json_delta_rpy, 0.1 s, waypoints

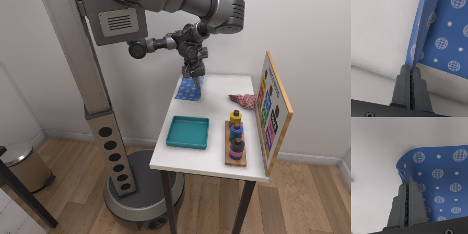R 398 -22 867, 26 3 -96, -83 52 -21, 2. L 504 149 866, 24 -1 -97, -83 52 -21, 2. Base. Camera -34 -901 1451, 25 73 -63, 93 -36 -6

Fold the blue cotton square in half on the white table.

{"right": {"position": {"x": -2.4, "y": 1.3, "z": 2.8}, "rotation": {"roll": 0.1, "pitch": -0.1, "yaw": 0.1}, "grip": 0.00}, "left": {"position": {"x": -4.5, "y": 2.4, "z": 3.3}, "rotation": {"roll": -0.2, "pitch": -0.9, "yaw": 0.0}, "grip": 0.05}, "base": {"forward": 0.5, "left": 0.0, "turn_left": 0.0}}
